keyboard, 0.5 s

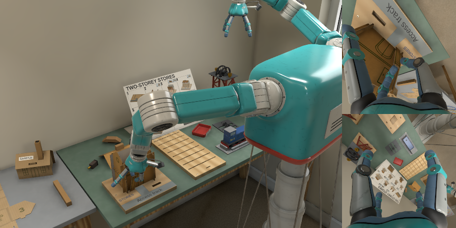R 288 393 1509, 0 100 0, -75 0 -66, 126, tips 0 -73 123, 72 0 123, 0 72 123, -72 0 123. L -160 819 1025, -19 94 27, 56 33 -76, 13, tips 0 13 123, 96 0 109, 0 -13 123, -93 0 112. Base. Camera 931, -1 47 88, 100 2 0

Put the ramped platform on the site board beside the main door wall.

L> a20 f9 s75 k7 q24 l1 ring 2 0 2
